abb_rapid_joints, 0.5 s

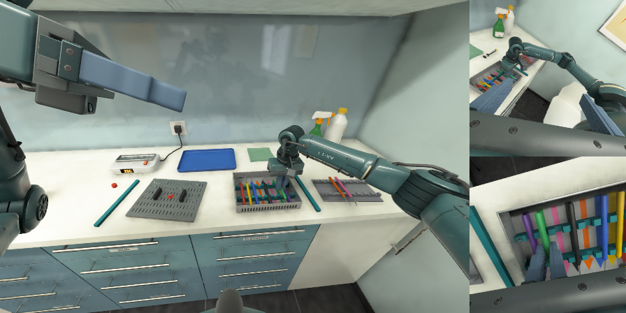R joints 77 33 -77 78 -102 94 -140, 544 -187 46, -1 0 -100, -6 100 0, 8. L joints 73 34 -14 126 -76 87 31, 326 73 418, 21 -89 -41, -90 -33 27, 110. Torso joints 422. Base. Head -1 34. Camera 118 -2 469, 83 -2 -55, -3 -100 0
T_ROB_R: MoveAbsJ [77.2,32.7,-77.4,78.1,-101.6,93.6,-139.6], vmax, fine, tool0;
T_ROB_R: g_MoveTo 8.0;
T_ROB_L: MoveAbsJ [72.8,33.6,-13.8,125.9,-75.8,87.3,30.7], vmax, fine, tool0;
T_ROB_L: g_MoveTo 110.0;
Set_torso [421.9];
Set_base [0.0,0.0,0.0];
Set_head [-1.5,33.6];

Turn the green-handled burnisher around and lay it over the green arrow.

T_ROB_R: MoveAbsJ [75.3,31.9,-78.3,76.1,-102.8,91.1,-140.5], vmax, fine, tool0;
T_ROB_R: g_MoveTo 0.0;
Set_base [-0.1,0.1,0.0];
Set_head [-1.3,33.5];
